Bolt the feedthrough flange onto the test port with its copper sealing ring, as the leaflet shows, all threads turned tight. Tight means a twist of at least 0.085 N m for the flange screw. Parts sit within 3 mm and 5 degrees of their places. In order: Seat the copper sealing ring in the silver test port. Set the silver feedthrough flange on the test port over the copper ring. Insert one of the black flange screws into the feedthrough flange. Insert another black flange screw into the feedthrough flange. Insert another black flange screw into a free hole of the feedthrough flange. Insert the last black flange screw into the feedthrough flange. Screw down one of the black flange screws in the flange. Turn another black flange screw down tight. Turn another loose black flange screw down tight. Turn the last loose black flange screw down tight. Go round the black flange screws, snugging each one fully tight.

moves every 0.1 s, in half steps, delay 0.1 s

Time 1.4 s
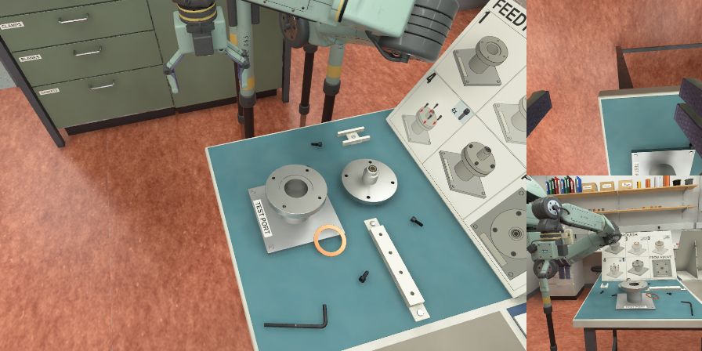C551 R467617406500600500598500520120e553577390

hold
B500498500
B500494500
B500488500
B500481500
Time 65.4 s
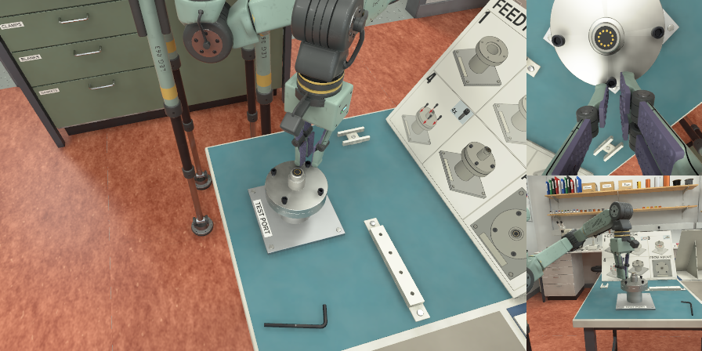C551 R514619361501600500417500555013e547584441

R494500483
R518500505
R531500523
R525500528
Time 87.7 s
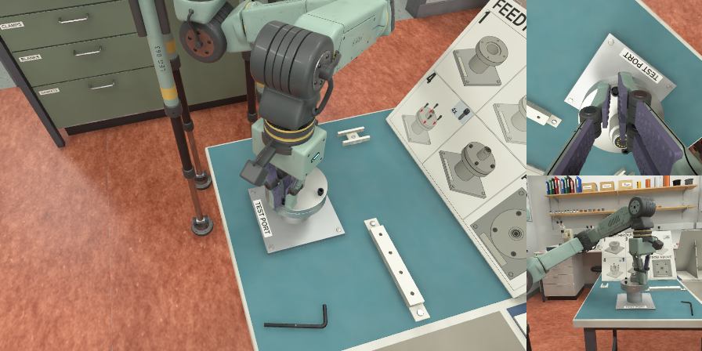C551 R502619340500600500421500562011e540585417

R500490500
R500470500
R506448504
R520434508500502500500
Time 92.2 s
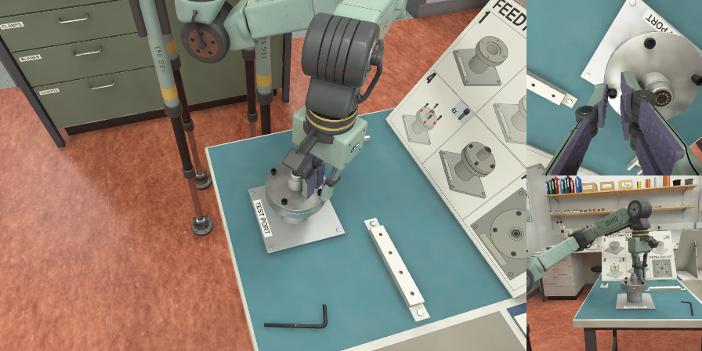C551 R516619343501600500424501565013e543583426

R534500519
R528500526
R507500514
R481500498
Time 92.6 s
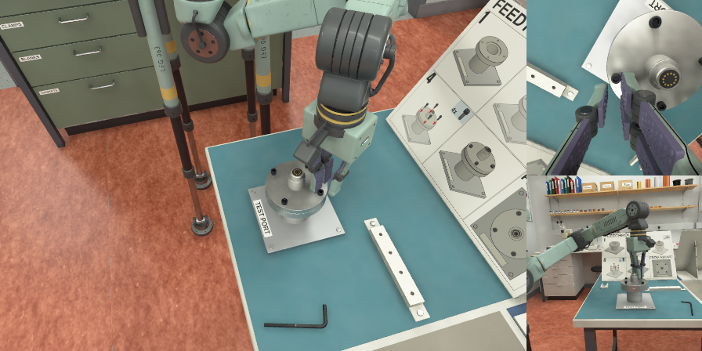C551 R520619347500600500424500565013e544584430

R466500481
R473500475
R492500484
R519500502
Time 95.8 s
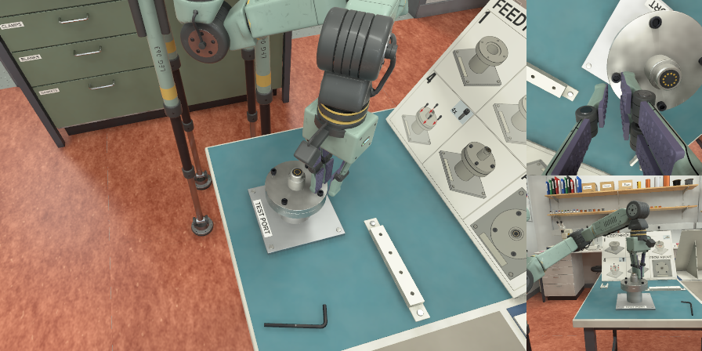C551 R520619347500600500424500565013e544584430

R479500484
R484500481
R492500488
hold
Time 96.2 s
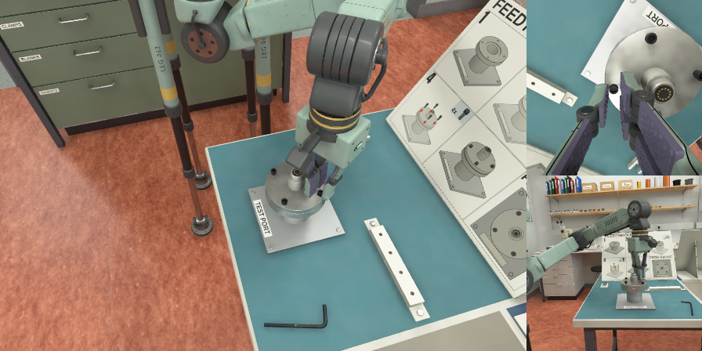C551 R517619344500600500424500565012e543583427

hold
hold
R501502497500510500500
R503502496500516500488
R501500497500512500500
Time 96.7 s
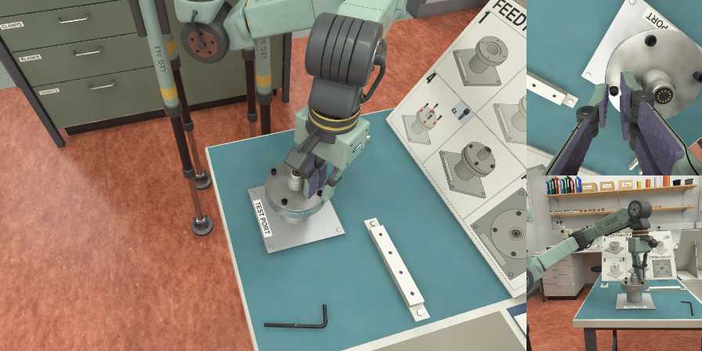C551 R517619344500600500426500567012e543583427

hold
hold
hold
hold
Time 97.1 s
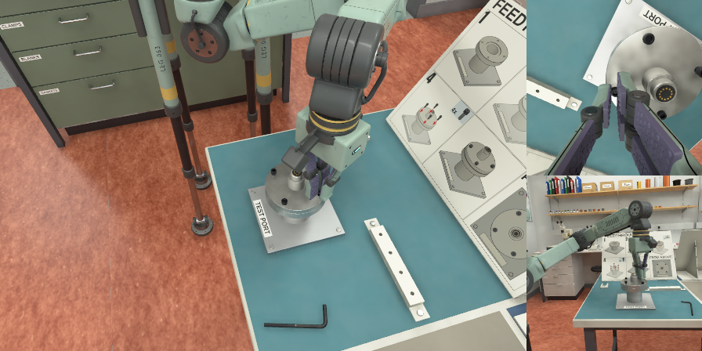C551 R517619344500600500430500571005e543584426

R500500500500502500500
R500500500500518500500
R499500498500534500500
R499500498500540500500
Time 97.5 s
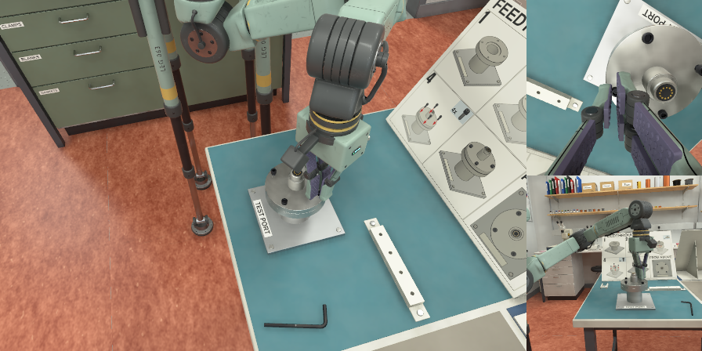C551 R517619344500600500434500575005e543584426

R499500498500540500500
R500500500500534500500
R500500500498526501500e500494504
R500500500498518501500
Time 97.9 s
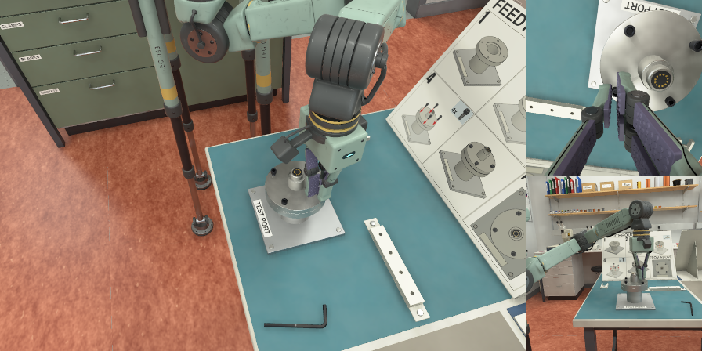C551 R517619344500600500457500590004e543586425

R500500500500512500500e496486506
R500500500500508500500
R500500500500508500500
R499500498500508500500
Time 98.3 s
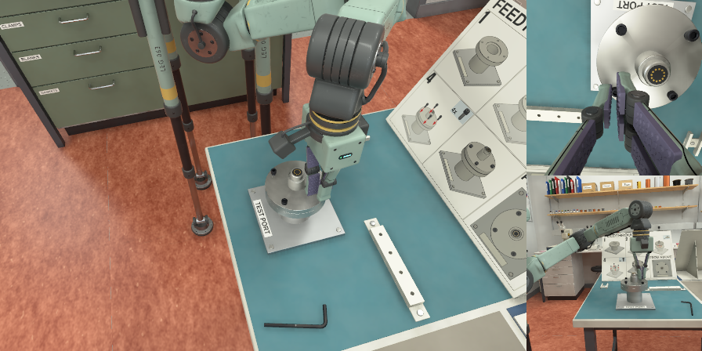C551 R517619344500600500467500594004e543584426

R499500498500508500500
R500500500500508500500
R500500500500508500500
R500500500500508500500
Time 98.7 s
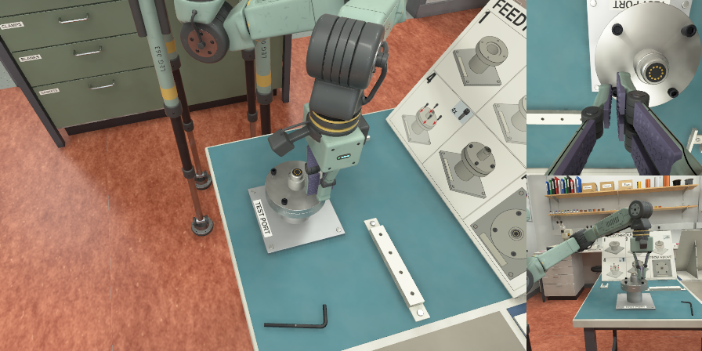C551 R517619344500600500473500596004e543584426

R500500500500508500500
R500500500500508500500
R500500500500508500500
R500500500500508500500
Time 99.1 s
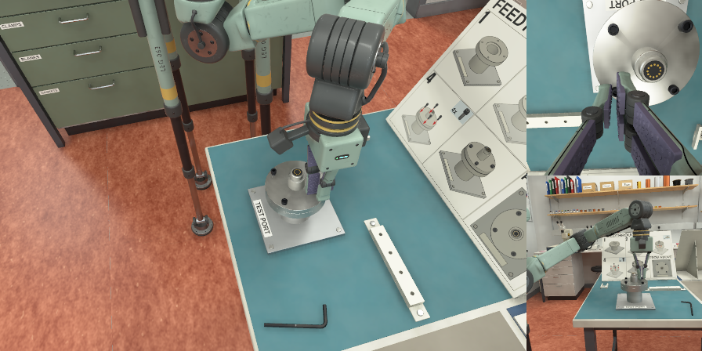C551 R517619344500600500478500598004e543585426

R500500500500508500500
R500500500500508500500
R500500500500508500500
R500500500499508498500
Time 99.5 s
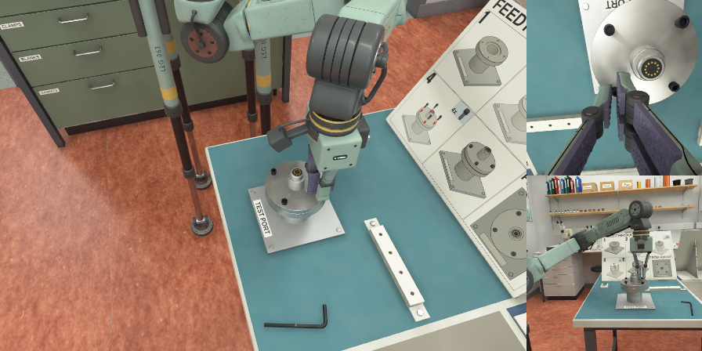C551 R517619344500600500484500599004e543585425

R500500500499508498500
R500500500500508500500
R500500500500508500500
R500500500500508500500
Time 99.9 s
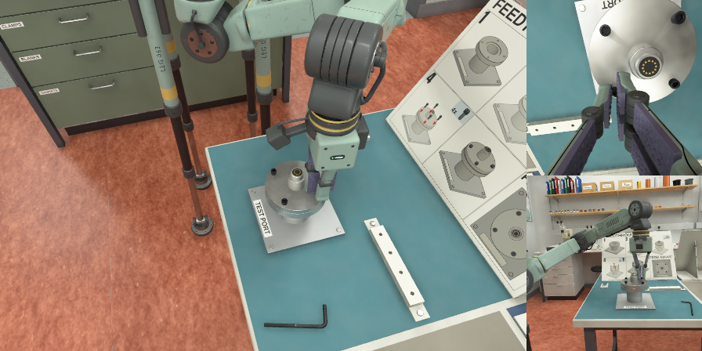C551 R517619344500600500489500599004e543586425

R500500500500508500500
R500500500500508500500
R500500500500510500500
R500500500500514500500
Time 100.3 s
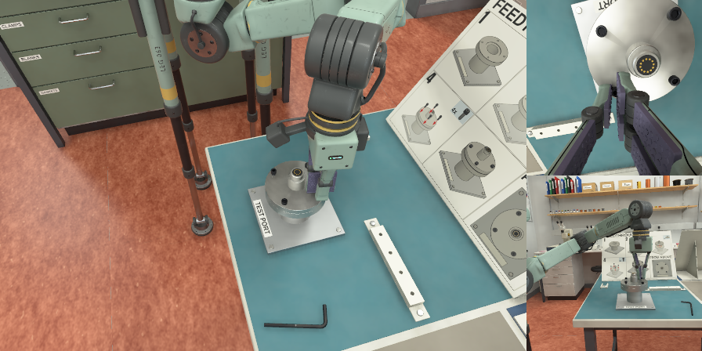C551 R517619343500600500495500600004e543586425

R500500500500520500500
R500500500500518500500
R500500500500510500500
R500500500500498500500
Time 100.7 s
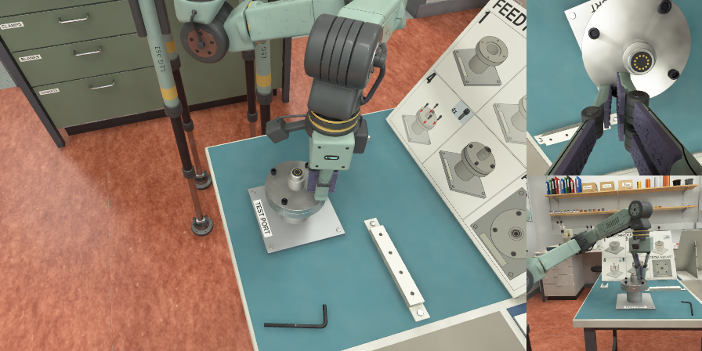C551 R517619343500600500507500600004e544587425

hold
hold
hold
hold
R500500500500510500500e498490505
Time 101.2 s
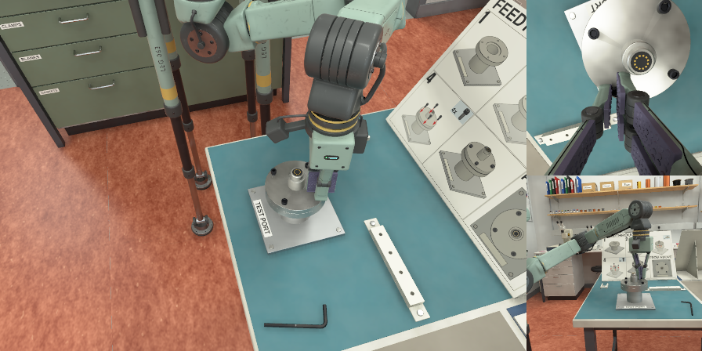C551 R517619343500600500506500600004e544587425

R500500500500522500500e495478509
R500500500500524500500
R500500500500520500500
R500500500500512500500
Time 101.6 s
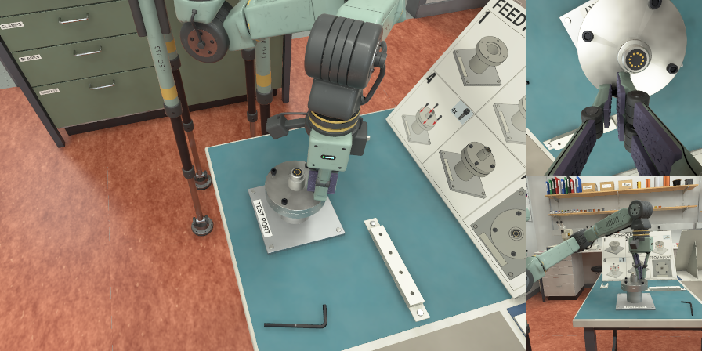C551 R517619344500600500518500598004e543584426

hold
hold
R500500500500500500510
R500500500500500500509
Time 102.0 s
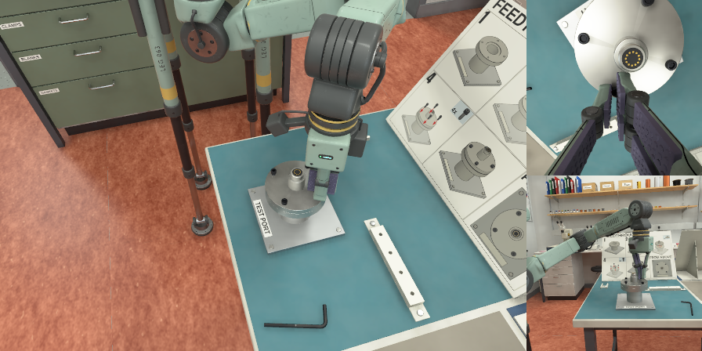C551 R517619344500600500523500597004e543585426

hold
hold
R500490500
R500470500
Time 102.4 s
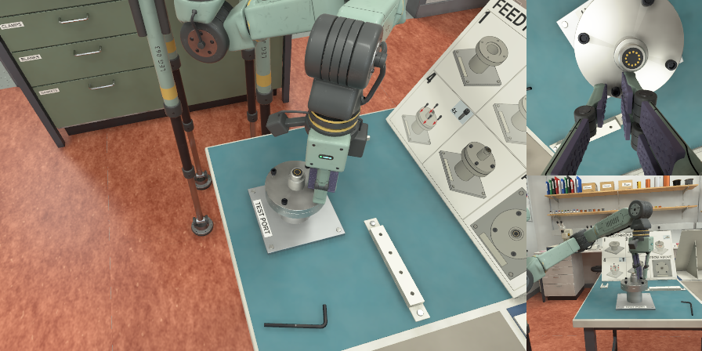C551 R517619343500600500523500597015e543585426

R496448502500492500500
R492432506500478500500
R475440517500454500500
R450458531500422500500e480444527
